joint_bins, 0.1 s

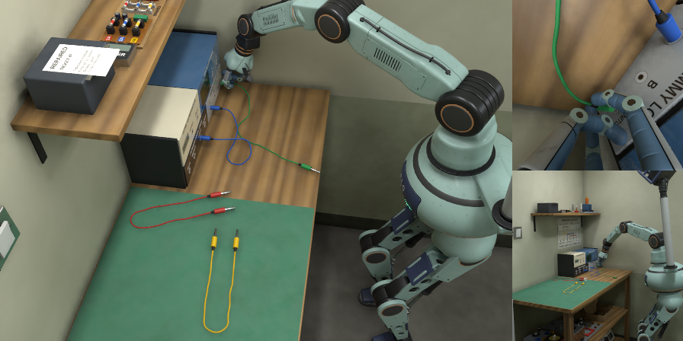R joints 46 65 53 25 40 -46, 520 -511 32, 34 -9 -94, 90 -25 35, 17, tips 0 29 102, 8 -7 139, -9 -6 140. Torso joints 278. Base. Camera 537 906 1211, -4 -66 -75, -100 9 -2

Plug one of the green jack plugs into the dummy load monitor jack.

127 131 120 126 132 132 35 128 128 128 128 128 128 128 128 128 128 128 128 128
